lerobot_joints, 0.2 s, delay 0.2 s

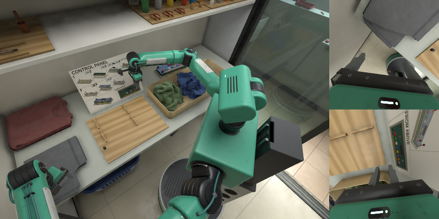R joints 89 44 -82 90 -90 97 -11, 642 -263 980, -1 0 -100, 84 -54 -1, 26. L joints 117 64 -113 95 101 -90 29, 584 443 1021, 1 0 -100, 0 -100 0, 110. Torso joints 585. Base. Camera 180 417 1752, 20 -59 -78, -91 -40 6
{"right_j1.pos": 89.5, "right_j2.pos": 44.2, "right_j3.pos": -82.5, "right_j4.pos": 90.4, "right_j5.pos": -90.2, "right_j6.pos": 97.4, "right_j7.pos": -10.9, "right_grip.pos": 24, "left_j1.pos": 116.7, "left_j2.pos": 64.3, "left_j3.pos": -112.7, "left_j4.pos": 95.1, "left_j5.pos": 101.0, "left_j6.pos": -90.1, "left_j7.pos": 28.6, "left_grip.pos": 100, "t1.pos": 585.2, "forward.pos": 0.0, "left.pos": 0.0, "turn_left.pos": 0.0}

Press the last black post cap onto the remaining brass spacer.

{"right_j1.pos": 89.2, "right_j2.pos": 32.4, "right_j3.pos": -82.5, "right_j4.pos": 87.3, "right_j5.pos": -90.8, "right_j6.pos": 97.1, "right_j7.pos": -2.3, "right_grip.pos": 24, "left_j1.pos": 116.7, "left_j2.pos": 64.4, "left_j3.pos": -112.7, "left_j4.pos": 95.2, "left_j5.pos": 101.0, "left_j6.pos": -90.1, "left_j7.pos": 28.6, "left_grip.pos": 100, "t1.pos": 585.3, "forward.pos": 0.0, "left.pos": 0.0, "turn_left.pos": 0.0}
